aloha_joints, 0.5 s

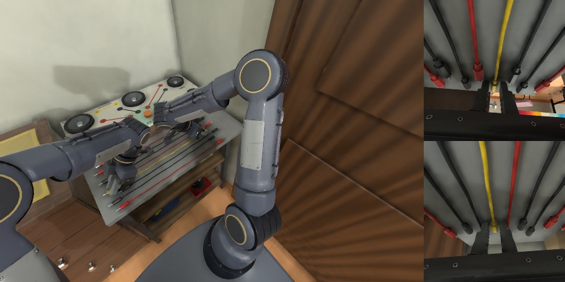R joints 8 28 21 108 -69 82 -46, 438 -320 16, 3 -64 -77, 100 5 -1, 17. L joints -37 48 3 88 -42 93 -29, 418 66 16, -3 64 -77, -100 -5 0, 18. Torso joints 295. Base. Camera 32 -48 543, 50 -39 -77, -62 -79 0
[-0.648, 0.840, 0.052, 1.534, -0.731, 1.621, -0.506, 0.16, 0.132, 0.481, 0.367, 1.877, -1.209, 1.431, -0.805, 0.16, 0.295, 0.000, 0.000, 0.000]

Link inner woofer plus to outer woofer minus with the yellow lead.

[-0.648, 0.844, 0.051, 1.531, -0.731, 1.620, -0.506, 0.00, 0.129, 0.483, 0.366, 1.882, -1.216, 1.429, -0.794, 0.00, 0.294, 0.000, 0.000, 0.000]
